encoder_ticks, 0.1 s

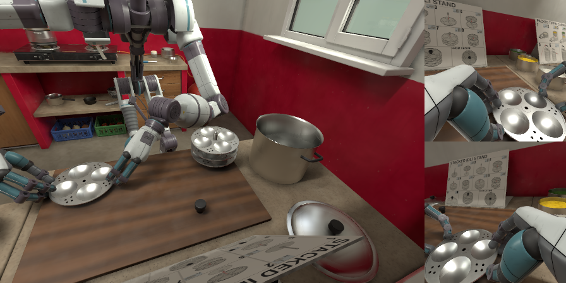R joints 102 88 -102 108 146 -11 -24, 635 -420 36, 13 64 -75, 99 -5 13, 30, tips 20 33 153, 34 83 155, 9 82 154. L joints 63 13 -52 105 30 -56 56, 665 -246 37, -9 -64 -76, -95 28 -13, 31, tips 19 -32 153, 33 -83 154, 9 -82 154. Torso joints 407. Base. Camera 1163 -237 480, -68 45 -58, 50 86 8
3204,3055,891,3279,3713,1917,1777,30,20,33,153,34,83,155,9,82,154,2766,2201,1459,3247,2395,1411,2685,31,19,-32,153,33,-83,154,9,-82,154,407,0,0,2048

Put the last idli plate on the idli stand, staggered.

3229,3059,888,3297,3598,1909,1900,30,23,33,154,34,83,155,10,84,155,2773,2198,1464,3259,2401,1395,2695,30,21,-33,153,33,-83,155,9,-84,154,407,0,0,2048
